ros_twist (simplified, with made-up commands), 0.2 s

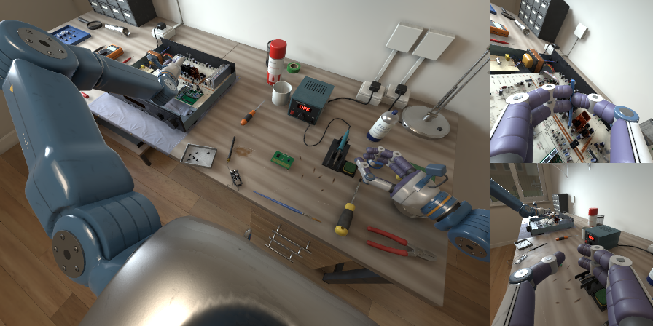R 519 -82 179, 41 90 -17, 91 -42 0, 19, tips 0 -18 145, 12 17 147, -12 18 147. L 634 670 131, 79 58 -20, 60 -64 48, 0, tips 0 9 130, 12 -7 131, -12 -7 131. Camera 135 36 607, 44 27 -86, 52 -86 -1

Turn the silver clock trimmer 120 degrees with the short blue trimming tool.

right_twist: {linear: {x: 0.000, y: 0.000, z: 0.000}, angular: {x: 0.00, y: 0.00, z: 0.00}}
right_gripper: {position: 0.019}
right_thumb: {thumb_x: 0.000, thumb_y: 0.000, thumb_z: 0.000}
right_index: {index_x: 0.000, index_y: 0.000, index_z: 0.000}
right_middle: {middle_x: 0.000, middle_y: 0.000, middle_z: 0.000}
left_twist: {linear: {x: -0.046, y: 0.022, z: -0.029}, angular: {x: 1.04, y: 0.63, z: -0.24}}
left_gripper: {position: 0.000}
left_thumb: {thumb_x: 0.000, thumb_y: 0.000, thumb_z: 0.000}
left_index: {index_x: 0.000, index_y: 0.000, index_z: 0.000}
left_middle: {middle_x: 0.000, middle_y: 0.000, middle_z: 0.000}
